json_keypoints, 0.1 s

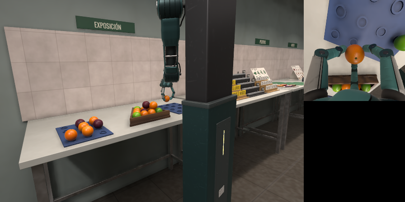R 446 -363 91, 6 -5 -100, -96 26 -7, 48, tips 0 -31 152, 28 16 152, -28 16 152. Base. Camera -437 603 323, 72 -66 -19, -68 -73 -4
{"arm": {"points": [438.8, -357.4, 210.4, 479.1, -372.3, 93.3, 413.5, -354.6, 88.3], "thumb": [0.0, -31.4, 152.2], "index": [28.4, 16.4, 152.2], "middle": [-28.5, 16.5, 151.9]}, "base": [0.0, 0.0, 0.000]}

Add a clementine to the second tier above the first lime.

{"arm": {"points": [443.2, -304.0, 224.4, 475.4, -315.3, 106.3, 422.8, -307.4, 103.2], "thumb": [0.0, -23.8, 150.0], "index": [18.0, 9.8, 148.3], "middle": [-18.5, 11.0, 148.9]}}
